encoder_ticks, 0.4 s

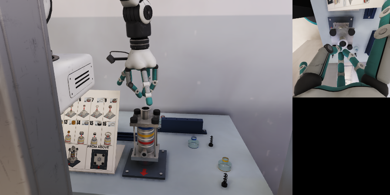R joints 32 16 137 -2 24 25, 370 -195 285, 4 -4 -100, 57 -82 5, 6, tips 0 -10 146, 113 -37 129, 7 8 147, -7 9 147, -112 -36 129. Torso joints 936. Base. Camera -326 -287 520, 94 11 -34, 11 -99 -1
2410,2234,3608,2028,2316,2333,6,0,-10,146,113,-37,129,7,8,147,-7,9,147,-112,-36,129,936,0,0,2048

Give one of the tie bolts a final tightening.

2399,2206,3652,2017,2294,1786,5,0,-11,147,112,-37,129,6,8,146,-6,9,147,-112,-36,129,936,0,0,2048
